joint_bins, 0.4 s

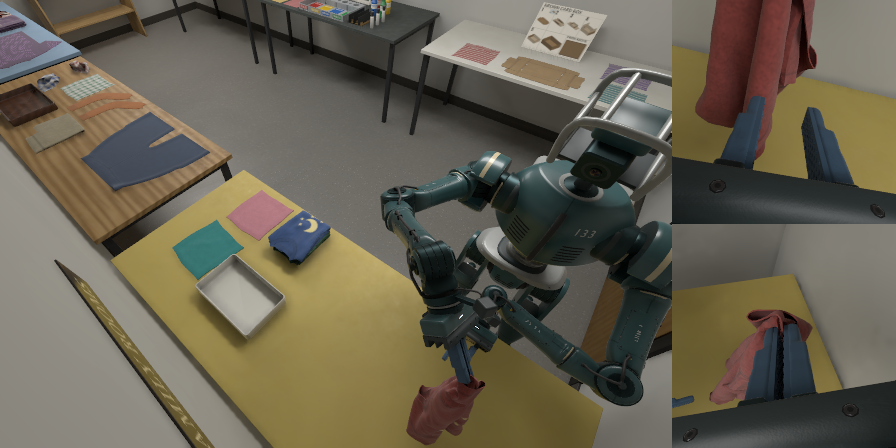R joints 98 24 -64 70 97 -69 -42, 612 -19 513, 40 68 -61, 90 -17 40, 3. L joints 63 13 -95 111 -13 -99 94, 492 -22 239, 97 -1 -26, 0 -100 2, 32. Torso joints 468. Base. Camera 861 -92 1125, -46 -41 -78, -65 76 -2

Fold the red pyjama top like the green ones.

128 128 128 128 128 128 128 0 128 128 128 128 128 128 128 73 128 128 128 128
